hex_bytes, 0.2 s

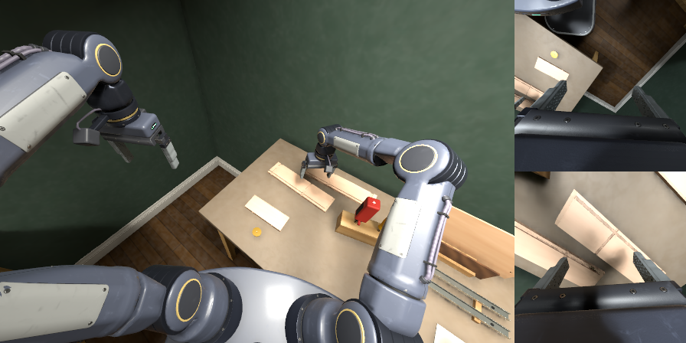R 253 655 508, 0 100 0, -100 0 -4, 108. L -257 340 311, 0 100 0, -99 0 17, 110. Base. Camera 1582, 0 78 63, 100 0 0

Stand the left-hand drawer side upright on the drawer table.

7C975882D7FF808AD4040800800800800800800000800800800
